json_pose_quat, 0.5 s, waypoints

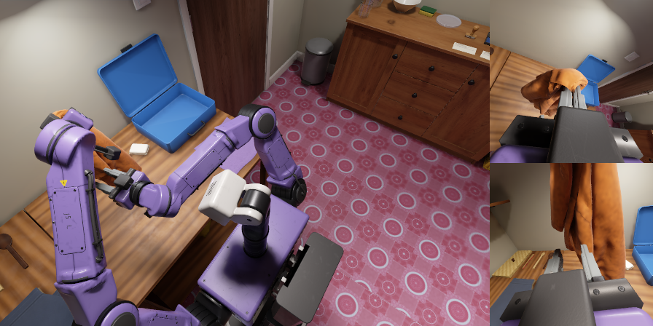R 483 105 437, 98 18 -12, 18 -98 0, 36. L 523 76 610, 82 -28 -50, -10 -92 37, 5. Base. Camera -74 196 1085, 33 -45 -83, -83 -56 -3
{"right": {"position": [0.483, 0.105, 0.437], "rotation": [0.058, -0.747, -0.068, -0.659], "gripper": 0.036}, "left": {"position": [0.523, 0.076, 0.610], "rotation": [0.189, 0.865, 0.045, 0.464], "gripper": 0.005}, "base": [0.000, 0.000, 0.000]}

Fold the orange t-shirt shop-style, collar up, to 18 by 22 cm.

{"right": {"position": [0.533, 0.114, 0.430], "rotation": [0.052, -0.744, -0.061, -0.664]}, "left": {"position": [0.523, 0.075, 0.610], "rotation": [0.189, 0.864, 0.045, 0.464], "gripper": 0.003}}
